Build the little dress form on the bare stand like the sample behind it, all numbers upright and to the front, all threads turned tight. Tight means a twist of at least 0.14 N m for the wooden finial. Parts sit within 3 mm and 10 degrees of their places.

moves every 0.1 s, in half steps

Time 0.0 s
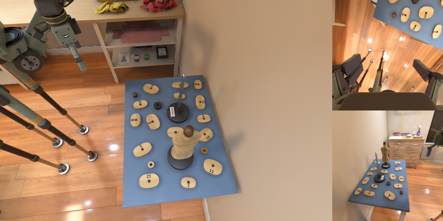C559 R421607370500600500548500412120e395580450

hold
R500494500
R500484500e500484500
R500472500e500470500
R500472500e500470502
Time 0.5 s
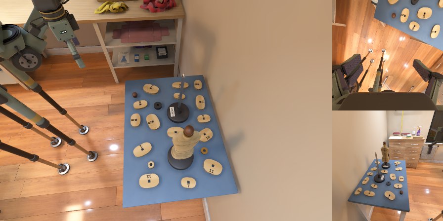C559 R420603370500600500548500412120e395577450

R500486500e500484502
hold
hold
hold
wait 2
B501496500
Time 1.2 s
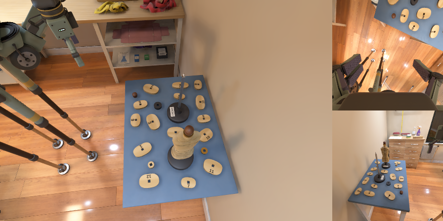C559 R421602370500600500548500412120e395575450

B501490500
B502483500
B503478500
B504473500
B504469500
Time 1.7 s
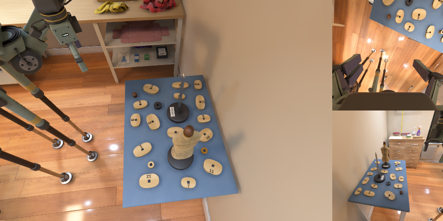C559 R426602363500600499548499412120e400575443

B504464500
B505461500
B506458500
B506458500
B506457500
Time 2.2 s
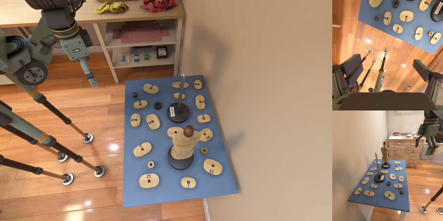C559 R438602346500600500548500412120e413575426

B505456500
B505458500
B505459500
B505462500
B505466500
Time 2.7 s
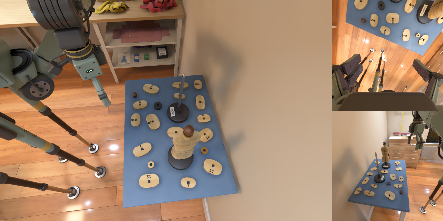C559 R450602330500600500548500412120e426575409

B504470500
B503475500
B503479500
B502485500
B501491500
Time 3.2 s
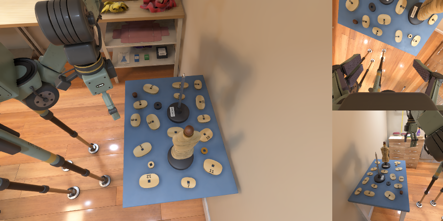C559 R459602318500600500548500412120e433575398

hold
hold
hold
hold
hold
R507510511
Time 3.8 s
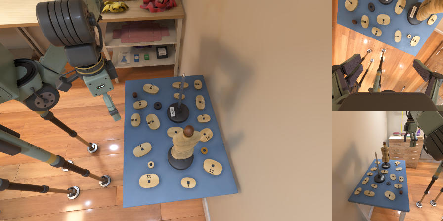C559 R459602318500600500548500412120e434575398

R514524521
R521536534500504498500
R527544541500510494460
R533552549499516490460
R536556553498520486460e483558548
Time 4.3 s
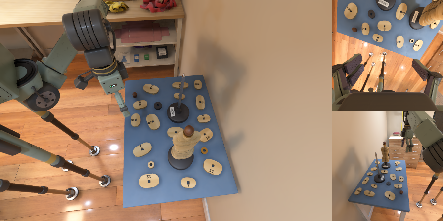C559 R464610325503600499544498410117e433584405

R537558555498524484460e464544551
R534556553499526482460e453536549
R534554551501526479463e450538548
R534554551501526479500e446534545
R533550549501526481500e448536540
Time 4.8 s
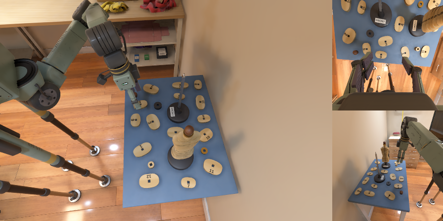C559 R475627340520598496519492402070e422596418

R533550547503526481500
R535554547503526479500
R533556549503526479500
R531558548505524480500
R530560546507524480500
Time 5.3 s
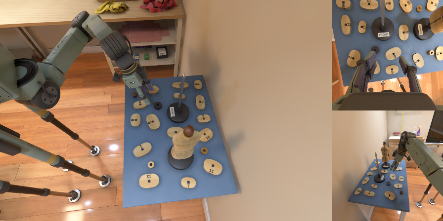C559 R483641353536593492495493400060e411612427

R530566544508522482500
R526564539506518484500
R520562530505514486500
R513556519503510489500
R504542509
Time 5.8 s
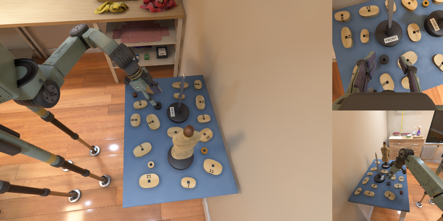C559 R490657361547588489478500402060e400628430

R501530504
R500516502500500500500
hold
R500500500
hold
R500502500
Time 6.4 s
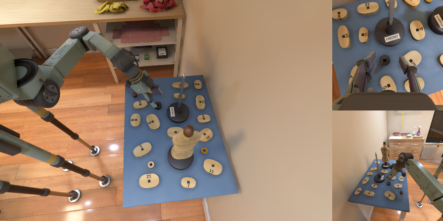C559 R490661362547587489478500402060e399630431

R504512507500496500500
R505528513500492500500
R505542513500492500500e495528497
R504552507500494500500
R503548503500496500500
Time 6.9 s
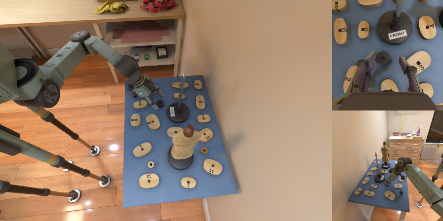C559 R491671364548587492483500401060e398635430

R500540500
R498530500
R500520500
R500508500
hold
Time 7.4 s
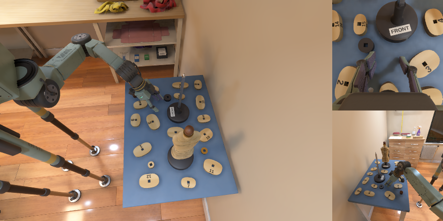C559 R491677364548587492483500401060e397639430

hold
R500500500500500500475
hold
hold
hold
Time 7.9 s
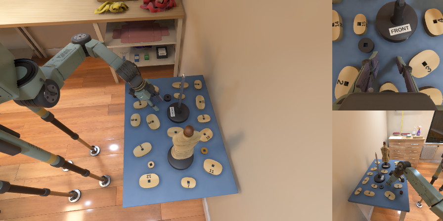C559 R491677364548587492483500401040e397639430

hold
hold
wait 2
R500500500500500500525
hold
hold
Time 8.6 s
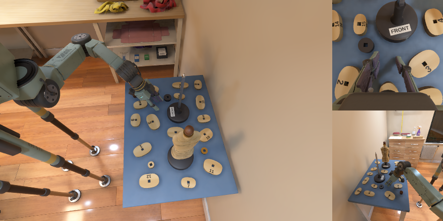C559 R491677364548587492483500401045e397639430

hold
hold
hold
R500494500
R500482500
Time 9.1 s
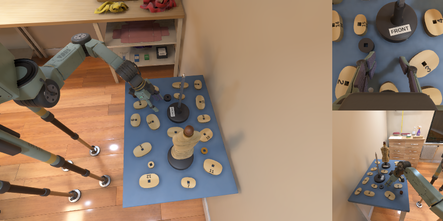C559 R491676364548587492484500401060e397638430

R500468500
R500460500
R500462500
R500470500e504492501
R502482500
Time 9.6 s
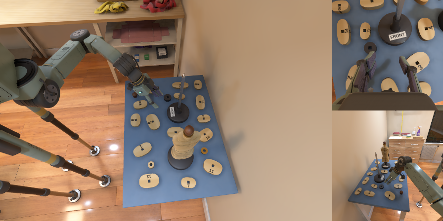C559 R491667364548587492483500401060e398634430

hold
hold
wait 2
R503486503
R509470510500502500500
R522462523
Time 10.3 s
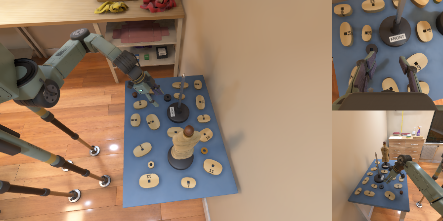C559 R492664365548587492483500401060e399632430

R536468536500504500500
R550476549500506500500
R550492551500508500500
R539516539500508500500
R522538523
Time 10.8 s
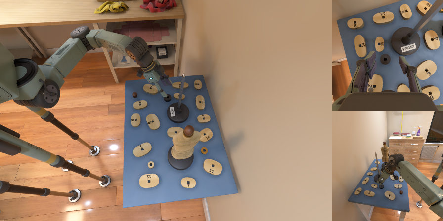C559 R503660376547588489478500403060e401630430

R511542510
R502532501e494528500
Re500518498
R500506500500502500500
R500500500
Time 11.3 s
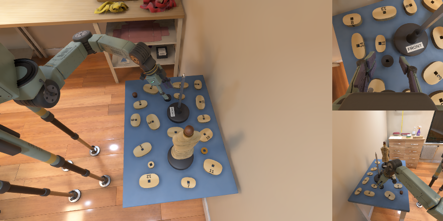C559 R504667377547588489477500403060e401635430

hold
R500502500500498500500
R500512500500494500500
R500526500500490500500
R498536500
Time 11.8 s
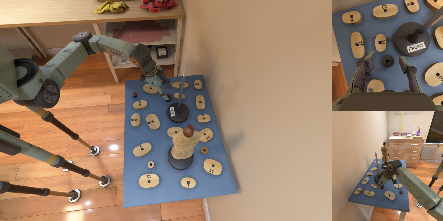C559 R504669377547588490480500402060e400636430

R499542502500496500500
R500534500
R500522500
R500510500
hold
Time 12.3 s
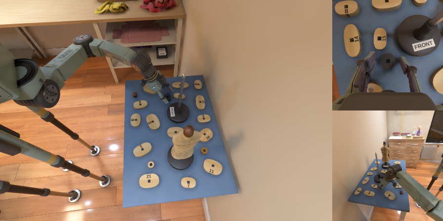C559 R504677378547588491481500402060e399640429

hold
R500500500500500500475
hold
hold
hold
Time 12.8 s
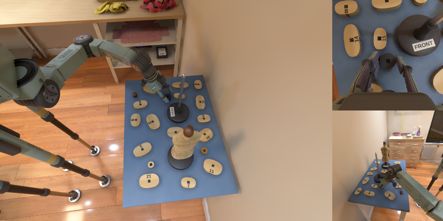C559 R504677378547588491481500402042e399640429

hold
hold
hold
hold
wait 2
R500484500
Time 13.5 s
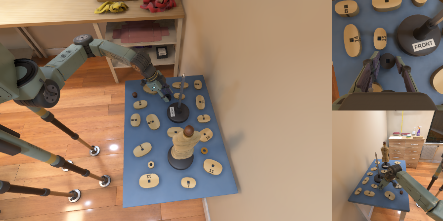C559 R504677378547588491481500402041e399640429

R500464500
R500440500
R500426500500498500500
R500410502500496500500e513456503
R499398502500494500500
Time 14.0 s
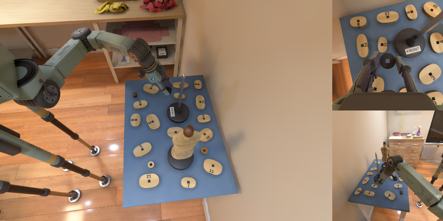C559 R504658378548588492483500401041e401631430

R499390502500492500500
R500388502500490500500
R500388502500490500500
R500388500500490498500
R501388498500488498500e521436486
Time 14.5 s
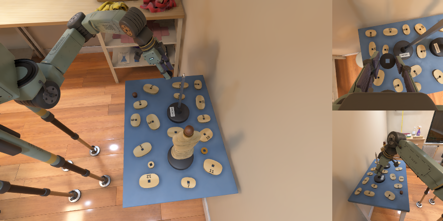C559 R504629378548587496492500400041e406613429

R503390497500488500500
R506390492500488500500
R511392485502490500500
R519396468502490500500
R527408452500490500500
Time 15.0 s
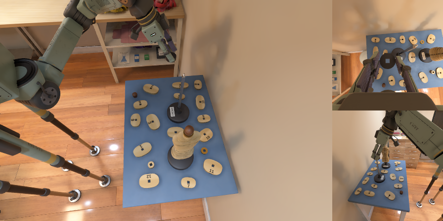C559 R507601373548588501502500400041e413594421

R535436437500492498500
R541458427500494498500
R540482430500494498500
R533494442
R524500457
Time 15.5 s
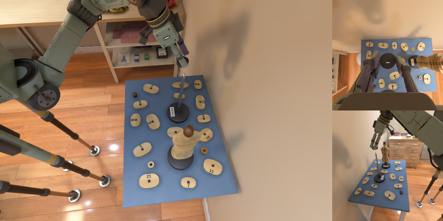C559 R516594356548587503507500400041e426582409

R517502471500500500500
R509502485
hold
hold
hold
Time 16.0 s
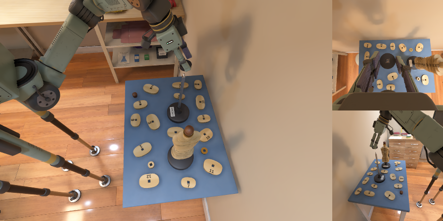C559 R518594354548588503507500400041e429581406

R500514500
R498528500502502500500
R498532500
R498530500500504500500
R498524500
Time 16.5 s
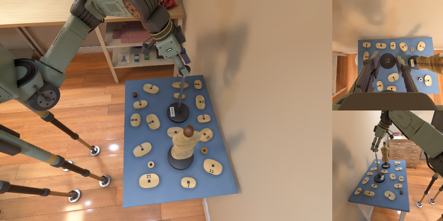C559 R517600353549587503506500400041e428584409

R498522500
R500518500
R500518500
R500518500
R500520500
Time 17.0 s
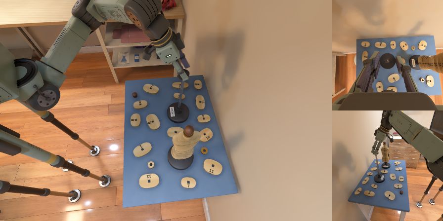C559 R517606354549587503505500400041e428587410

R500524500e502518508
R500532500
R500544500
R498556500
R498570500
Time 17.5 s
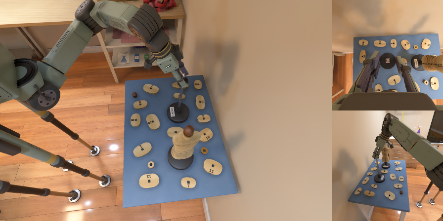C559 R517617354549587503505500400041e428592413

R498584500
R500590500
R500594500
R498596500
R498592500e499548513
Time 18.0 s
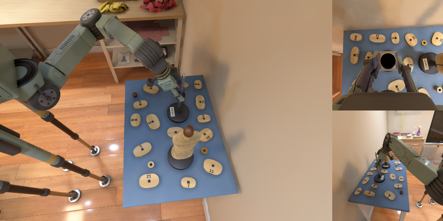C559 R517642354549587503505500400041e427603417

R498586500e501548510
R498576500
R498564500
R498550500
R498536500
